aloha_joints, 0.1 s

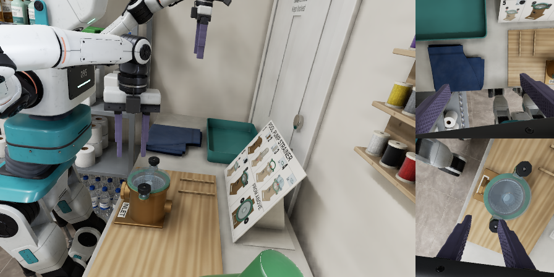R joints 138 53 -117 122 -60 87 136, 351 -225 257, 0 0 -100, 97 25 0, 48. L joints 139 21 -117 48 -51 115 -150, 500 240 473, 0 0 -100, 9 -100 0, 128. Torso joints 352. Base. Camera 489 -868 602, 8 91 -40, 99 -3 14
[2.426, 0.369, -2.050, 0.839, -0.896, 2.009, -2.623, 1.00, 2.412, 0.932, -2.048, 2.127, -1.054, 1.524, 2.381, 0.38, 0.352, 0.000, 0.000, 0.000]

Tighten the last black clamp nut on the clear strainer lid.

done
